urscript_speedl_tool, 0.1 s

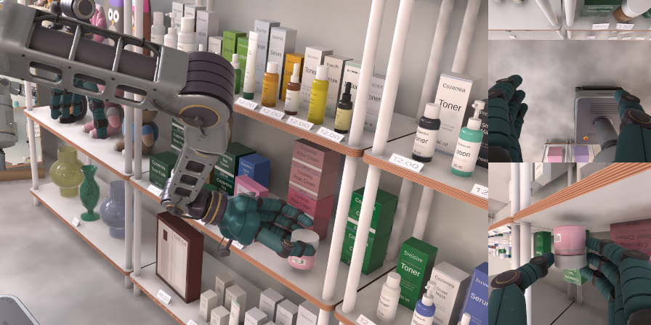R 209 701 1199, 93 35 11, -12 0 99, 68, tips 0 -48 231, 37 45 234, 0 49 235, -37 36 233. L -465 544 1570, 0 100 0, 69 0 -73, 202, tips 0 120 232, 37 -117 235, 0 -117 235, -37 -117 235. Camera 798, 3 38 92, 100 -8 0

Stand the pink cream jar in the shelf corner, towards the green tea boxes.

speedl(in_tool([-0.011, -0.040, 0.109, 0.34, 0.00, 0.16]), a=5) # right
rq_move(188) # right
set_thumb([0.000, 0.000, 0.000]) # right
set_index([0.000, 0.000, 0.000]) # right
set_middle([0.000, 0.000, 0.000]) # right
set_ring([0.000, 0.000, 0.000]) # right
speedl(in_tool([0.000, 0.001, 0.000, 0.00, 0.00, 0.00]), a=5) # left
rq_move(0) # left
set_thumb([0.000, 0.000, 0.000]) # left
set_index([0.000, 0.000, 0.000]) # left
set_middle([0.000, 0.000, 0.000]) # left
set_ring([0.000, 0.000, 0.000]) # left
